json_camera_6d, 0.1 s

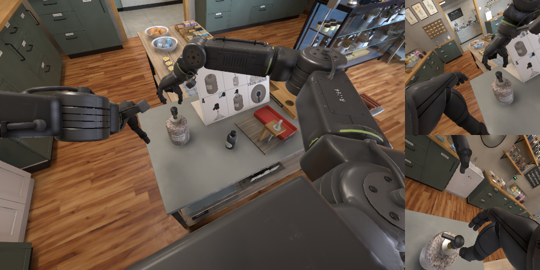R -113 -125 569, -1 58 81, -99 -10 7, 43, tips 13 11 105, 20 66 106, 5 68 105, -8 34 55, -18 32 50. L -170 -27 436, 25 44 86, 46 73 -50, 81, tips 13 22 96, 18 -104 94, 3 -107 93, -11 -109 89, -25 -102 74. Base. Head -25 54. Camera 1482, 0 -59 -81
{"right": {"position": [-0.113, -0.125, 0.569], "rotation": [-0.124, 0.808, -0.576, -0.992, -0.104, 0.068], "gripper": 0.043, "thumb": [0.013, 0.011, 0.105], "index": [0.020, 0.066, 0.106], "middle": [0.005, 0.068, 0.105], "ring": [-0.008, 0.034, 0.055], "little": [-0.018, 0.032, 0.050]}, "left": {"position": [-0.170, -0.027, 0.436], "rotation": [0.852, -0.523, 0.018, 0.460, 0.732, -0.502], "gripper": 0.081, "thumb": [0.013, 0.022, 0.096], "index": [0.018, -0.104, 0.094], "middle": [0.003, -0.107, 0.093], "ring": [-0.011, -0.109, 0.089], "little": [-0.025, -0.102, 0.074]}, "base": [0.000, 0.000, 0.000], "head": [-0.435, 0.943]}

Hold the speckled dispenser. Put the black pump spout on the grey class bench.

{"right": {"position": [-0.113, -0.123, 0.572], "rotation": [-0.124, 0.808, -0.576, -0.992, -0.105, 0.067], "gripper": 0.037, "thumb": [0.013, 0.019, 0.104], "index": [0.020, 0.061, 0.105], "middle": [0.005, 0.063, 0.104], "ring": [-0.008, 0.034, 0.055], "little": [-0.018, 0.033, 0.049]}, "left": {"position": [-0.173, -0.029, 0.473], "rotation": [0.760, -0.629, -0.163, 0.496, 0.724, -0.479], "gripper": 0.081, "thumb": [0.013, 0.030, 0.091], "index": [0.018, -0.108, 0.092], "middle": [0.003, -0.109, 0.093], "ring": [-0.011, -0.109, 0.090], "little": [-0.026, -0.104, 0.072]}, "base": [0.000, 0.000, 0.000], "head": [-0.435, 0.942]}
